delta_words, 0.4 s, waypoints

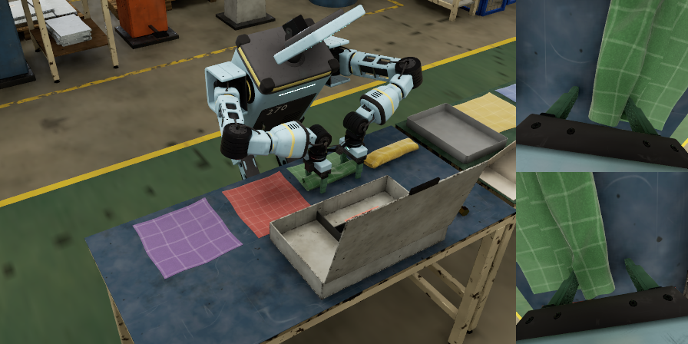R 205 1255 1577, 0 100 1, 52 1 -85, 80. L 347 1256 1664, 0 100 1, -51 0 86, 81. Base. Camera 1272, -1 61 80, 100 1 0

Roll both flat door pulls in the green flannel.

R right 3 near 4 tipaway 0 close 8 L right 3 near 4 tipaway 0 close 9 B500500500
